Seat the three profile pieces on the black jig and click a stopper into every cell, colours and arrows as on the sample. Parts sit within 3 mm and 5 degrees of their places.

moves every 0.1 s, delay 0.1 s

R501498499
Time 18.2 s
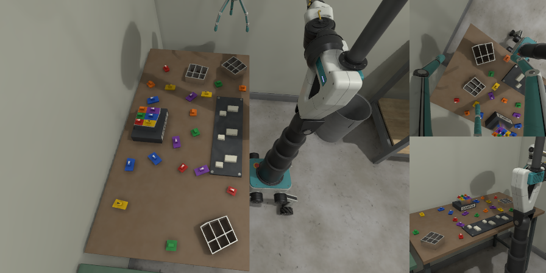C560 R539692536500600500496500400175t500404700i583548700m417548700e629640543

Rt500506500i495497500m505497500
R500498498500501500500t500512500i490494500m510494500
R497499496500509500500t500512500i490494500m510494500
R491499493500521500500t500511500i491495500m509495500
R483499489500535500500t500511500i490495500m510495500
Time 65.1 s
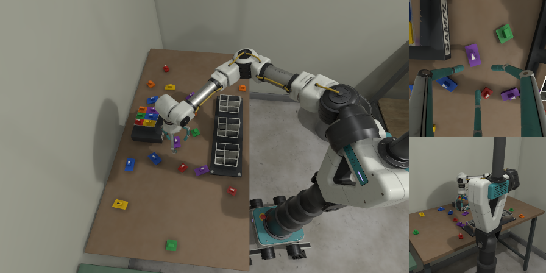C560 R461752382502600500581499441078t500455699i539523699m461523699e541667425

R434499470501515501500e452503434
R446505475501513502500e463505441
R462511481501509502500
R479516491
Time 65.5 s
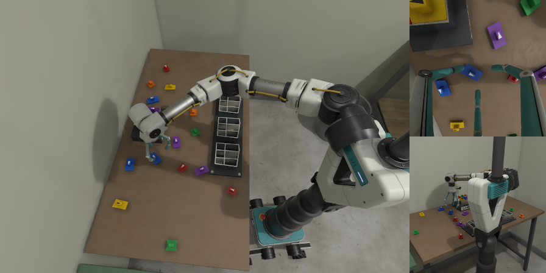C560 R442753374502600500571499430078t500455699i539523699m461523699e529668408

R492516497
R499512500500501501500
R501506500
hold
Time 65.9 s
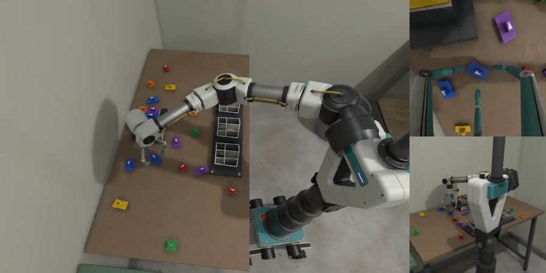C560 R438758372501600500569499428078t500455699i539523699m461523699e525671400

hold
hold
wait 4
R502498500
hold
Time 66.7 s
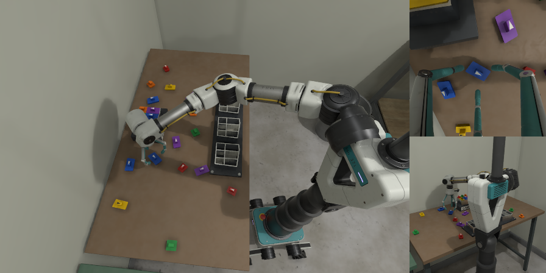C560 R438759372501600500569499428078t500455699i539523699m461523699e525671400

hold
hold
R502501499t500503500i498499500m502498500
R502503499501501501500t500508500i493496500m507496500
R502505499t500512500i490494500m510494500
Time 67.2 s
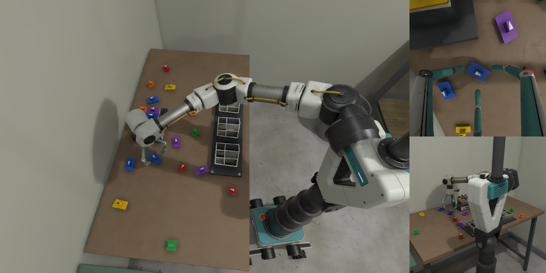C560 R438759373501600500569499428075t500457699i538522699m462522699e525671400

R502505499t500511500i490494500m510494500
R502509498t500511500i490494500m510494500
R501512498t500511500i490494500m510494500
R501513499t500510498i487493497m513493497
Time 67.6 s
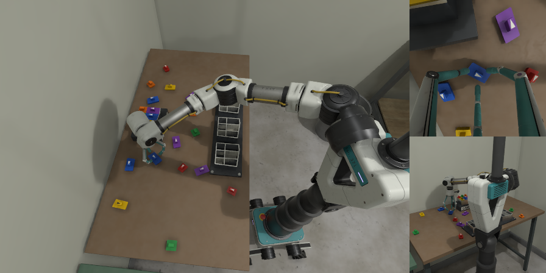C560 R438762373500600501568500427044t500472699i525514700m475514699e526672400

R501511499t500500501i499500500m501500500
R502507499t500501500i497499500m502499500
Rt500516496i481489494m518489494
Rt500501501i500500501m500500501
